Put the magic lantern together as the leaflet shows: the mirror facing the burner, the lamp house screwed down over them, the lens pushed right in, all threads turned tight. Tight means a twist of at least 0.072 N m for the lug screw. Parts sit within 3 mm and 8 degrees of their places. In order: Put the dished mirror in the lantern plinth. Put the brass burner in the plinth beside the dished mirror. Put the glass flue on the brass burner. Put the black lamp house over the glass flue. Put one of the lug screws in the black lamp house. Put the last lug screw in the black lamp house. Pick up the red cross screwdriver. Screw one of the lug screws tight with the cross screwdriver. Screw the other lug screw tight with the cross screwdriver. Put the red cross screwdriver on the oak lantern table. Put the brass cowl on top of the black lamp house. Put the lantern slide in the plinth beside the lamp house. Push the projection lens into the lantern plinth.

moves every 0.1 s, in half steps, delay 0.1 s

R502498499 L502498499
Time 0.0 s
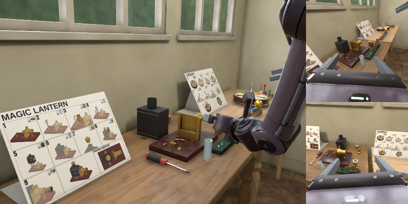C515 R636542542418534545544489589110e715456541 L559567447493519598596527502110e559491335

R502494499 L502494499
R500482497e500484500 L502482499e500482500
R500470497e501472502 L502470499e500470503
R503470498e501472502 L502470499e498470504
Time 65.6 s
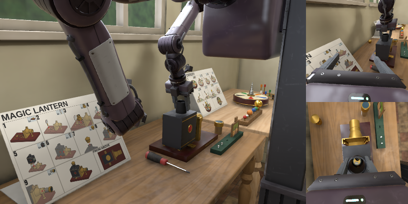C515 R534578520520594528581500441048e550461543 L479561453497519598596526497110e475485342

hold
hold
R502502499
R503504498
R504506499
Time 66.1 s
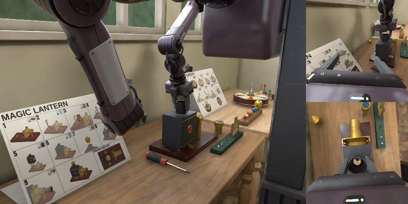C515 R534578520520594528581500441048e549461542 L479561453497519598596526497110e475485342

R503506500
hold
hold
hold
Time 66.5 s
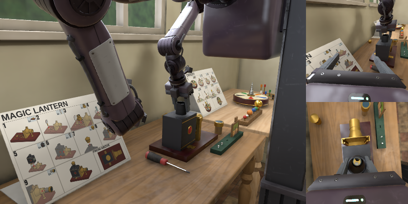C515 R534579520520594528581500441048e549462542 L479561453497519598596526497110e475485342

R502502499
hold
R500504500
hold
R501504502498500501500
hold
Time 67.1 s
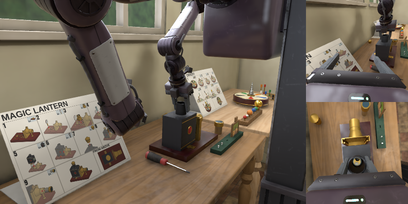C515 R534579520521594528581500441048e549462542 L480561452497519598596526497110e475485342

hold
R501506502500500500514
hold
hold
hold
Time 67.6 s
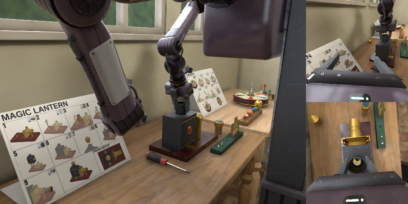C515 R534579519520594528581500441053e549462542 L480561452497519598596526497110e475485342

R503496498
R503480493
R496464488
R491448484
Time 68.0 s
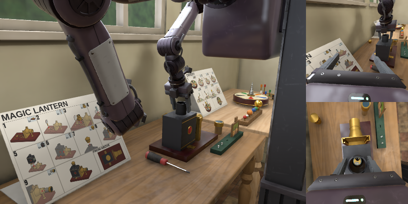C515 R533577519520594528581500441062e549460542 L479561453497519598596526497110e475485342

R494440482497498500460
R515442480487490499460
R543456477476480500460e566462534
R573486482466470500500e600484551
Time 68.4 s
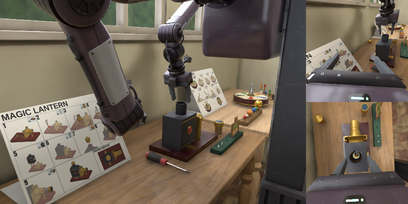C515 R533566515520595525583497444062e553454544 L479561452497519598596526498110e475485342

R594516487458462500500e636530563
R596548490458456503471e661578560
R588572496460456506500e669598537 Le498500501
R579588500463458510500e662592510
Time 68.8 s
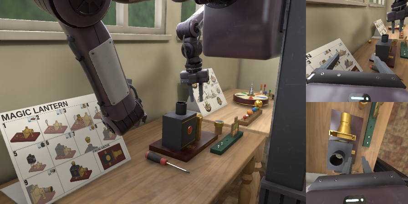C515 R551569512515599501595486472022e581460556 L480561453497519598596526497110e475485342

R571594503467460512500e637576488
R566598502468464513500e603560478
R560598504469466515500e560540481
R546590502475474513500e523536488
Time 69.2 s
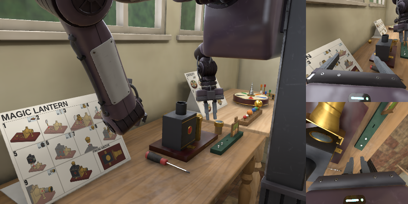C515 R567590512511597478599490505020e611477555 L480560453497519598596527497110e475484342

R530576498481482511500
R518554494489490508500
R508532494
R504514495500498500500
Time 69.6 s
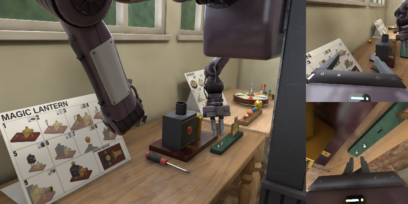C515 R574608512508593465598500521020e612485554 L479561453497520598596526497110e475485342

R502504496
hold
hold
hold
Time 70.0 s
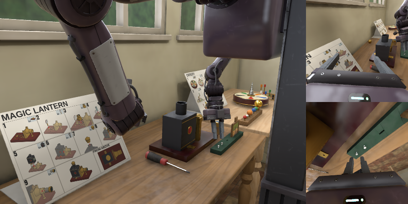C515 R574609512508593465598499521020e612485554 L480561453497519598596526497110e475485342

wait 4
R500506497
R502514496
R503522493
R503526493
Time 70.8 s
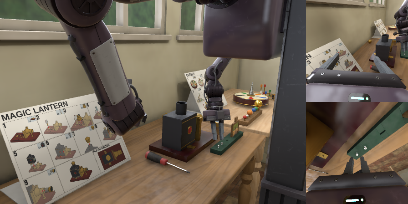C515 R575611511508593465598499521020e610487554 L480561453497519598596526497110e475485342

R503524493
R503518493
R502512496
R502508499
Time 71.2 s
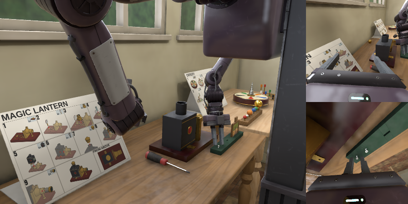C515 R575616510508593465598499521020e608490553 L480561453497519598596526497110e475485342

R502504499
hold
hold
R502498499500500500480
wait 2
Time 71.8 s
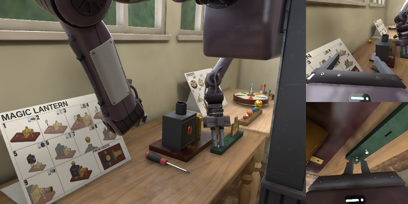C515 R575617510508593465598499521020e607490553 L480561453497519598596526497110e475485342

hold
hold
hold
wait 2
R502492499
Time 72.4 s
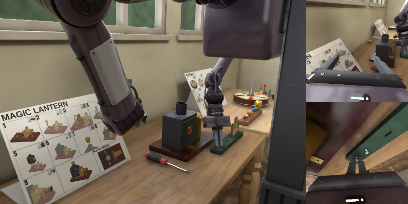C515 R575617510508593465598499521008e607490553 L480561453497519598596526497110e475485342

R500480500
R498462501
R497442507500498500500
R486420525502492499500
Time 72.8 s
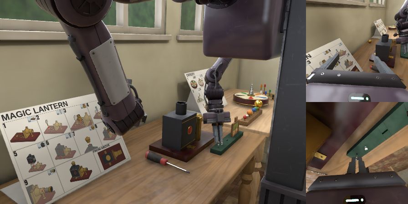C515 R574611510508593465598499521008e610487554 L479561453497519598596526497110e475485342

R474406543502488496500
R465402554501486494500e497462507
R454408560499482496500e483464510
R444416562500480497500
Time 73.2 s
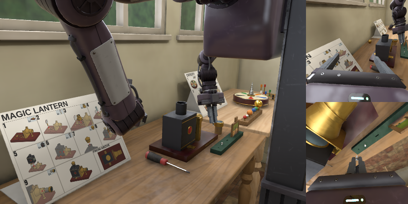C515 R566588522514594467595497532008e614477555 L480561453497519598596526497110e475485342

R432426563502480499500
R419444563501478504500
R407462559501478509500
R397482552500476510500e405492509
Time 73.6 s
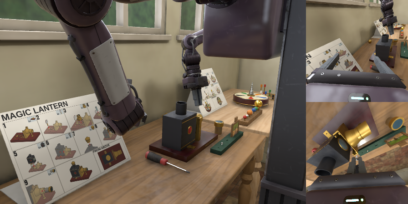C515 R549575536516594471588500547008e602473557 L480561453497519598596526497110e475485342

R390502539500474510500
R396528513500470500500
R410550484499468491500
R430570461499472491500
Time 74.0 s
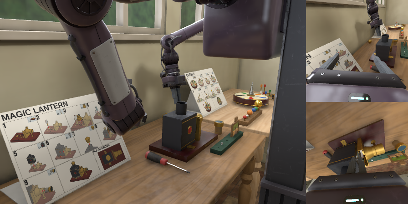C515 R528579540520594472577502563008e582474556 L480561453497520598596526497110e475485342

R453586445499478496500
R473598441500482500500
R487600448502486503500
R497582465502492503500
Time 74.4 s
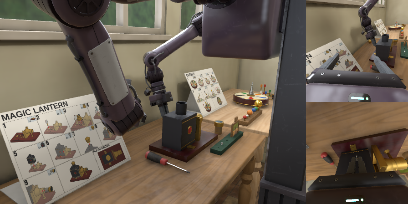C515 R518599529528593476566500575008e558486546 L479561452497519598596526498110e475485341

R504556485
R505534497
R504518499
R503506498
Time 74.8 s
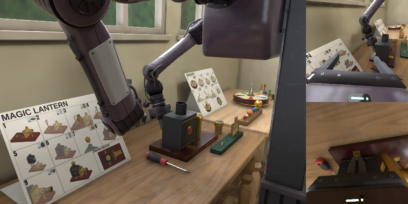C515 R518610526528593477564500577008e554495540 L479561453497519598596526497110e475485341

hold
R503498500
hold
hold
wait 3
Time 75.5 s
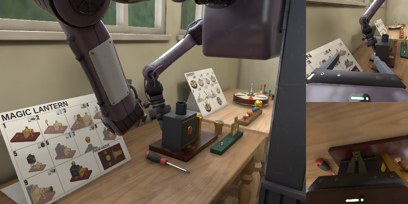C515 R518611526528593477564500576008e553495540 L479561453497519598596526497110e475485342

hold
R504502499
R504506499
R503508500
R503508500
R504508499
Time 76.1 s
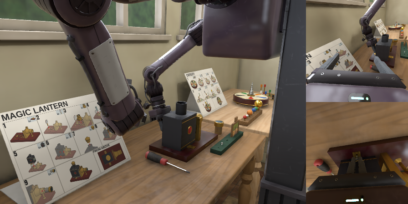C515 R518612526528593477564500576008e553496539 L479561453497519598596526497110e475485342

R504506499
hold
hold
hold
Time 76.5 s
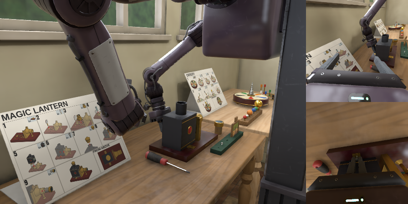C515 R518613526528593477564500576008e553497538 L479561453497519598596526497110e475485342

hold
R503500500
hold
R502502499
R502504499
R503504500
R503502500
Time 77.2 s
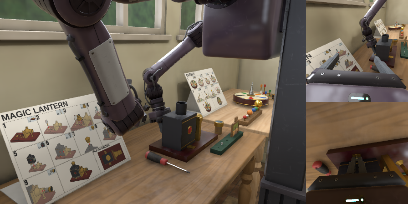C515 R518614526528593477564500577008e552497538 L479561453497519598596526497110e475485342

hold
hold
R503498500500500500510
R503498500500500500506
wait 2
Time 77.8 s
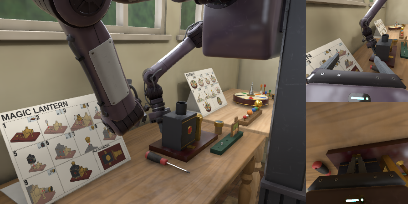C515 R518615526528593477564500577009e552498537 L479561453497519598596526497110e475485342

hold
R503492500
R501484502
R500474503
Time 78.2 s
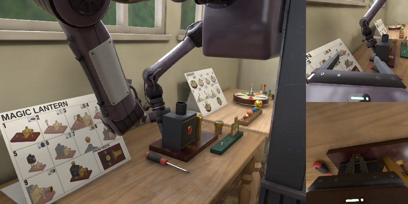C515 R518614526528593477564499576014e552497538 L479561453497519598596526497110e475485342

R500466503
R497456510
R500448520501500502505
R519454550503502505500e526460533
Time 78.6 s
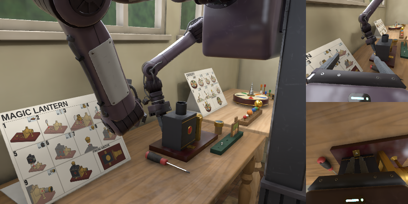C515 R516605528528593477564500577014e554493541 L479561453497519598596526497110e475485342

R542468583506502505506
R560482597509504506500
R569494596511504509500
R572500591513504511500
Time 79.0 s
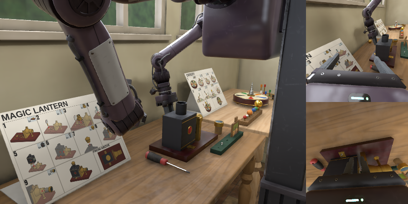C515 R526599546523596482566498575020e564485549 L479561453497519598596526497110e475485342

R579500586515504511500
R588498575518506514500
R595498560520508518500
R603500534522508521500
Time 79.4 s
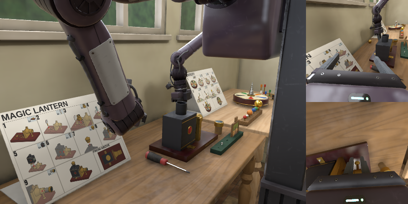C515 R544600564512599494569496572020e585480556 L479561453497519598596526497110e475485342

R606500510526508523500
R603500478527510525500
R590500448525510524500
R574500425522508521500
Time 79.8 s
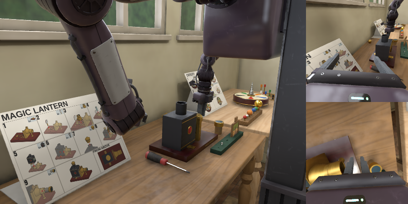C515 R568600562493599515576496565020e624475551 L480561453497519598596527497110e475485342

R555502409518508519500
R538506399514506517500
R529510393512504513500
R522512393511504512500e493528500 Le502500499
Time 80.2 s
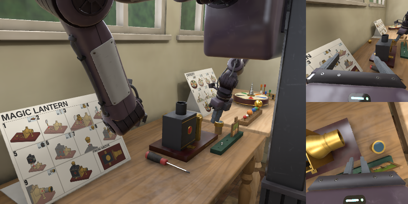C515 R578601540482595527579497561020e634474546 L480561453497519598596526497110e475485342

R518516394508504511500e479552505
R518524394508504511500e469574505
R512524417507504507500e472582495
R502524452503502505500
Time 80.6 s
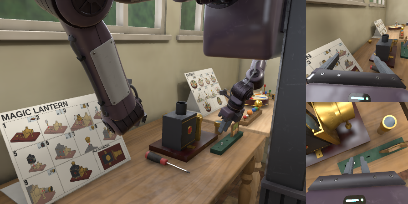C515 R581605522477592532580499560020e630483547 L479561453497519598596527497110e475485341

R500522476502500503500
R499512491
hold
hold
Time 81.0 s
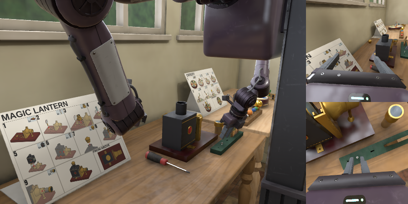C515 R581609518476591534581499559020e627493546 L479561453497519598596526497110e475485341

hold
hold
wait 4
R500506500
R500516503
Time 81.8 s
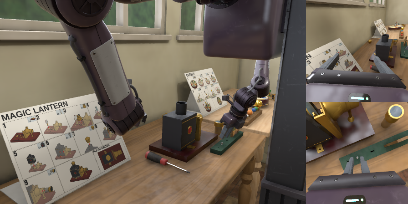C515 R581609518476591534581499559020e627493546 L480561453497519598596526497110e475485341

R498522504
R498524504
R498522504
R498518504
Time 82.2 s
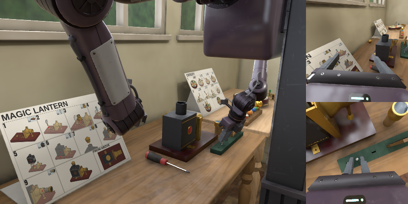C515 R581614519476591534581499559020e625496545 L480561453497519598596526497110e475485341

R500514503
R500508500
hold
R502500499
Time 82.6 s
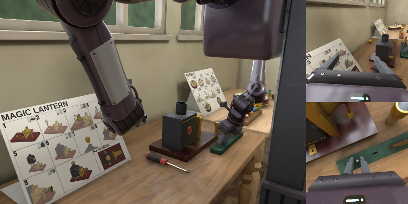C515 R580617519476591534581499559020e624498545 L480561453497519598596526497110e475485341

R502500499500500500480
hold
hold
hold
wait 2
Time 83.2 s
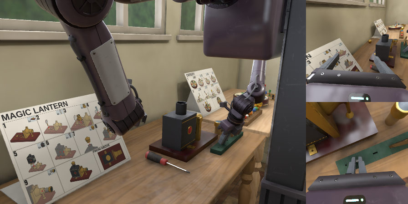C515 R580617519476591534581499559008e624498545 L480561453497519598596526497110e475485341

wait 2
R502492499
R502480499
R499464498
R490450497500498500500
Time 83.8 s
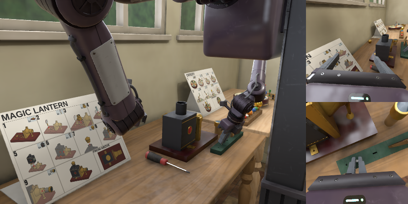C515 R580615519476591533581499559008e625496545 L480561453497519598596526497110e475485341

R454448484500486500500
R418454468500476500500
R398466460500470500500
R393480456500468500500
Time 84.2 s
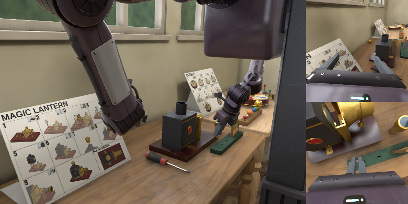C515 R570604516473591531574499567008e625492547 L480561453497519598596527497110e475485341

R395502460500470500500
R410520466500474503500
R446532482498484501500
R480536497
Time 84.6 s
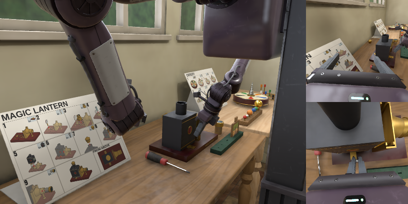C515 R547604507466591524557499582008e615501547 L479561453497519598596526497110e475485341

R498528501
R502516499
R502508499
hold
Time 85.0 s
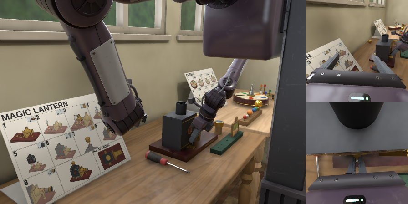C515 R544610507466591523556500583008e611505546 L480561453497519598596526497110e475485341

hold
R503498500
hold
hold
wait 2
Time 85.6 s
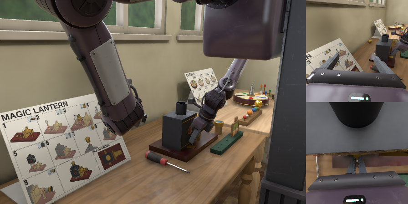C515 R544611507466591523556500583008e611505546 L480561453497519598596526497110e475485341

hold
R502502499
R502506499
R502508499
R502510499
R503508498
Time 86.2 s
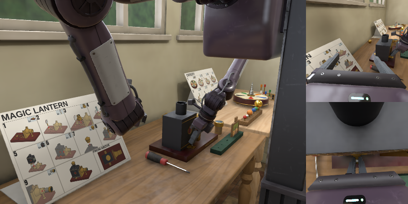C515 R544612507466591523556500583008e611506546 L479561453497519598596526497110e475485341

R503506498
R502504499
hold
hold
